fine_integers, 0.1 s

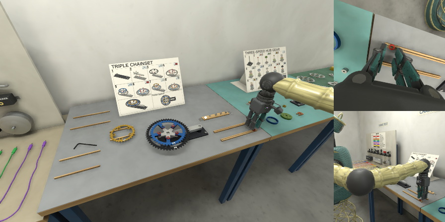R 730 -407 888, 0 0 -100, -39 92 0, 25. Base. Camera 138 4 1384, 81 5 -59, 6 -100 0
73012,-40704,88797,6175,-30799,78,2510,0,0,0

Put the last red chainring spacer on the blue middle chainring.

73035,-40767,88442,6173,-30800,78,2112,1,0,1
